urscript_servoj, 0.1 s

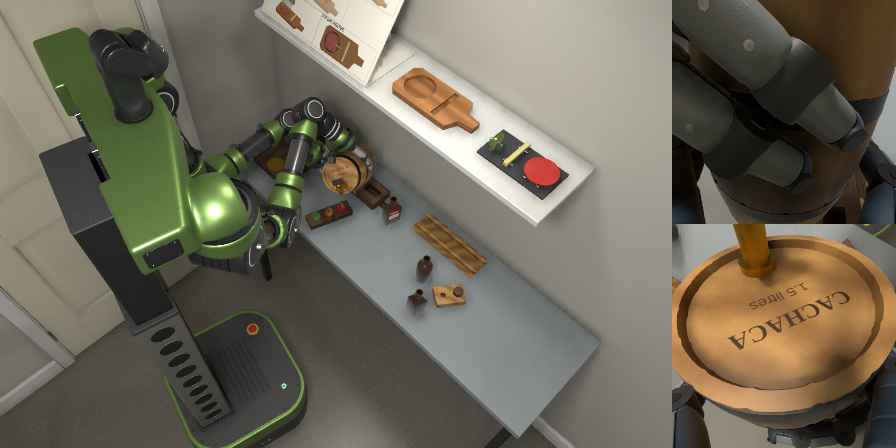R joints -46 32 76 127 100 80, 568 103 228, 17 -10 -98, -67 72 -19, 123, tips 0 -69 146, 12 72 146, -12 71 146. L joints 16 4 86 55 -92 -49, 584 127 192, 62 -78 -5, -46 -31 -83, 126, tips 0 71 145, 12 -72 146, -12 -71 146. Torso joints 777. Base. Camera -29 -833 1617, 28 47 -84, 86 -51 0
servoj([-0.7958, 0.5517, 1.3184, 2.2226, 1.7481, 1.3927]) # right
rq_move(6) # right
set_thumb([0.000, -0.069, 0.146]) # right
set_index([0.012, 0.072, 0.146]) # right
set_middle([-0.012, 0.071, 0.146]) # right
servoj([0.2707, 0.0730, 1.5021, 0.9661, -1.6105, -0.8595]) # left
rq_move(0) # left
set_thumb([0.000, 0.071, 0.145]) # left
set_index([0.012, -0.072, 0.146]) # left
set_middle([-0.012, -0.071, 0.146]) # left
set_torso([0.777])
set_base([0.000, 0.000, 0.0000])

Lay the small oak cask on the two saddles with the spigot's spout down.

servoj([-0.8009, 0.5515, 1.3206, 2.2165, 1.7495, 1.3849]) # right
rq_move(35) # right
set_thumb([0.000, -0.034, 0.150]) # right
set_index([0.012, 0.041, 0.151]) # right
set_middle([-0.012, 0.041, 0.151]) # right
servoj([0.2719, 0.0749, 1.5047, 0.9651, -1.6174, -0.8550]) # left
rq_move(31) # left
set_thumb([0.000, 0.035, 0.150]) # left
set_index([0.012, -0.041, 0.151]) # left
set_middle([-0.012, -0.041, 0.151]) # left
set_base([-0.009, 0.041, -0.0010])
